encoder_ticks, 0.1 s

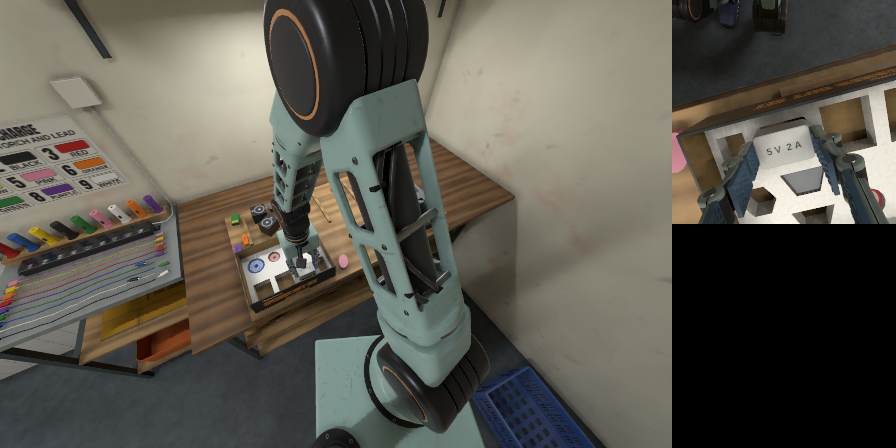R joints -34 28 0 128 0 24 10, 340 203 84, 0 0 -100, -39 92 0, 55. Torso joints 394. Base. Camera -4 130 724, 62 -4 -78, -7 -100 0
1665,2365,2045,3506,2046,2323,2167,55,394,0,0,2048

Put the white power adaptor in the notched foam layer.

1665,2371,2045,3506,2046,2317,2167,47,394,0,0,2048
